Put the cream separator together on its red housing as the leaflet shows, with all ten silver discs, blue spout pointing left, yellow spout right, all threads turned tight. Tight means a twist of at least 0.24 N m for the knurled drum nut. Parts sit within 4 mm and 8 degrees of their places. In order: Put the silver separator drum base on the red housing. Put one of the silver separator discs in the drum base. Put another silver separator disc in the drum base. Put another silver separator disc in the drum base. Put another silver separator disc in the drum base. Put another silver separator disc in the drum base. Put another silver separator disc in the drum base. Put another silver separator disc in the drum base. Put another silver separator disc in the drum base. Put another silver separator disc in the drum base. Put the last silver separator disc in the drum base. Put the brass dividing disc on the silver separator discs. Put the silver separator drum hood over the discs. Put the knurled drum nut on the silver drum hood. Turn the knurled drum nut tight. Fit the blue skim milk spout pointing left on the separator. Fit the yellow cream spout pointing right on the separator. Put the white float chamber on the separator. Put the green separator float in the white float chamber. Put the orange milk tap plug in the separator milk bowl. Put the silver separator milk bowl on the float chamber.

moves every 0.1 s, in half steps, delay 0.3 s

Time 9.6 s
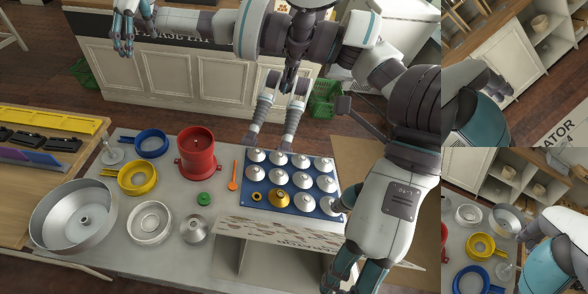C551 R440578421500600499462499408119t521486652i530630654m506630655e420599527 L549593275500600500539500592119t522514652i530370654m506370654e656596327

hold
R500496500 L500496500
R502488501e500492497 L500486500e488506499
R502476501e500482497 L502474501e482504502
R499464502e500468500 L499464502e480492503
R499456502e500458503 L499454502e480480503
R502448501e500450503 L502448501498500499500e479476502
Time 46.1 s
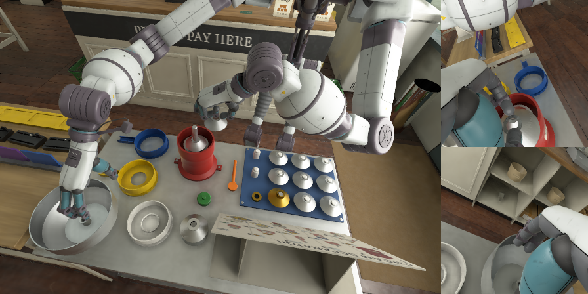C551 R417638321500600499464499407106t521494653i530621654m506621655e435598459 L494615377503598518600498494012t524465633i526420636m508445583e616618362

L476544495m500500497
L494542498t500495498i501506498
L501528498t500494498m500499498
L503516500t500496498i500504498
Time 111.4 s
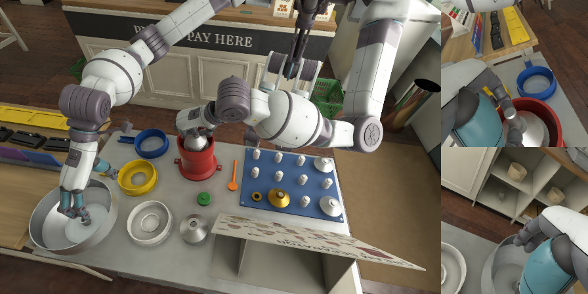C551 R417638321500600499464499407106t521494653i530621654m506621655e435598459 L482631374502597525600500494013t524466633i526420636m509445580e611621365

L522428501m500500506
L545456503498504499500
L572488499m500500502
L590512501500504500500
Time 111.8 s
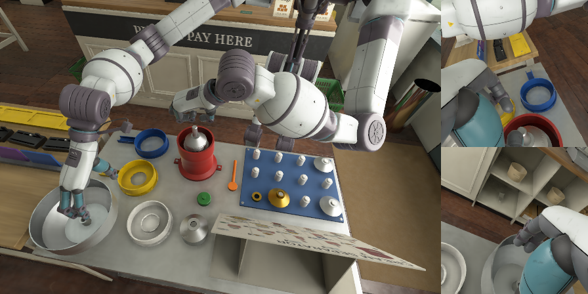C551 R417638321500600499464499407106t521494653i530621654m506621655e435598459 L485612374502597524600500492018t524468633i525415635m509446591e608614360

L599530499500504500500
L600536500500504500500
L600540500500504500500
L599540499500504500500
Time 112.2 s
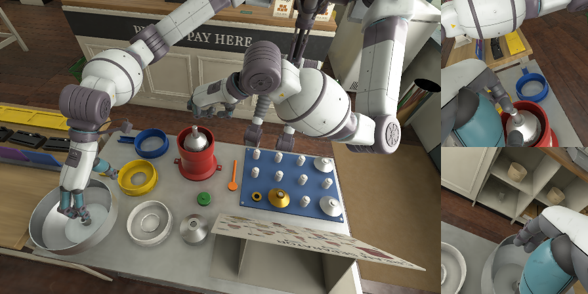C551 R417638321500600499464499407106t521494653i530621654m506621655e435598459 L504615373502598522599500490018t524468633i525415635m509446593e624617360

L599540499
L600542500500504497500
L600542500
L598540501500504500500
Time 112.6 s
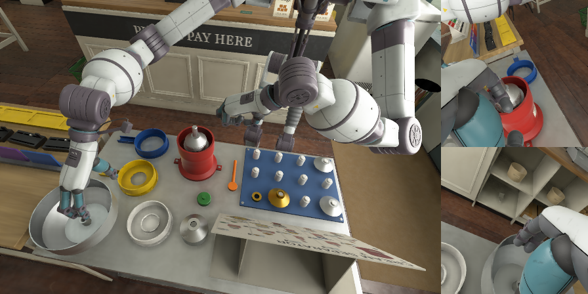C551 R417638321500600499464499407106t521494653i530621654m506621655e435598459 L522622373501598521599501488018t524468633i525415635m509446593e647622364

L599540499500504500500e605500543
L599538499498504499500
L600540500
L599540502500504500500
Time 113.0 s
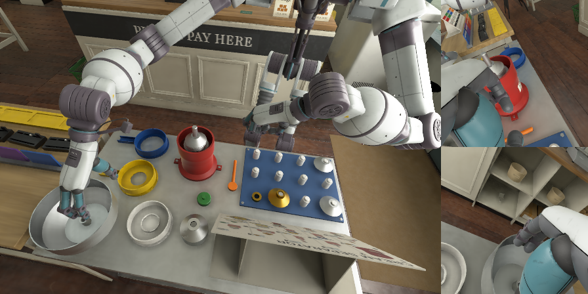C551 R417638321500600499464499407106t521494653i530621654m506621655e435598459 L544631373502598520599501485018t524468633i525415635m509446593e670622372

L598540501
L599538499500504497500
L599540499500504497500
L598540501498504499500
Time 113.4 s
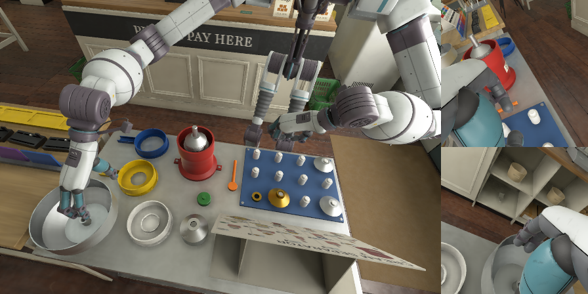C551 R417638321500600499464499407106t521494653i530621654m506621655e435598459 L565639373502598519599502483018t524468633i525415635m509446593e694618382

L598540501
L599540502500504500500
L598542501500504500500
L592546499498504499500
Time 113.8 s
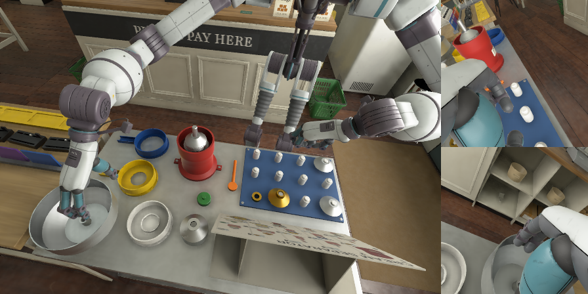C551 R417638321500600499464499407106t521494653i530621654m506621655e435598459 L589649372503598518598501480018t524468633i525415635m509446593e715606392

L572552499
L549556500500502500500
L524552500
L508546499
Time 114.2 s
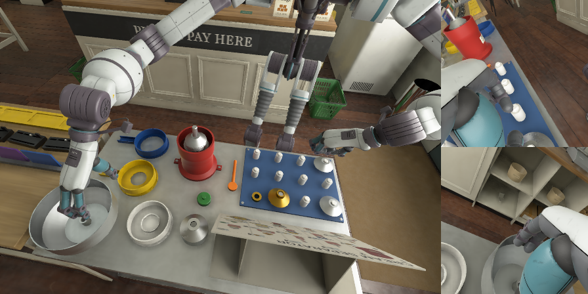C551 R417638321500600499464499407106t521494653i530621654m506621655e435598459 L606659372503599517598501478018t524468633i525415635m509446593e729592400

L500534500
L500522500
L500510500
hold
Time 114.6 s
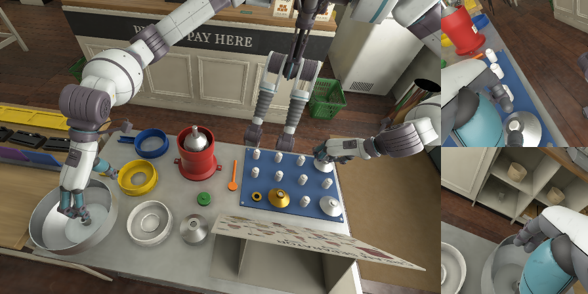C551 R417638321500600499464499407106t521494653i530621654m506621655e435598459 L608668372503598517597501478018t524468633i525415635m509446593e729593403

hold
Lt500498500i500501500
Lt500495500i501505500
hold
Li501505500
